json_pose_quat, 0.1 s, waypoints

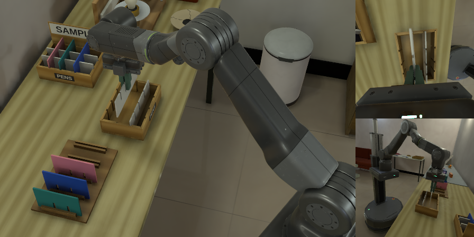R 745 -30 127, -1 0 -100, -89 -45 1, 3. Base. Camera -44 632 1119, 44 -50 -75, -75 -66 1
{"arm": {"position": [0.745, -0.030, 0.127], "rotation": [0.002, 0.851, -0.525, -0.002], "gripper": 0.003}, "base": [0.000, 0.000, 0.000]}

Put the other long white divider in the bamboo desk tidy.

{"arm": {"position": [0.746, -0.030, 0.115], "rotation": [0.001, 0.849, -0.528, -0.001], "gripper": 0.000}}
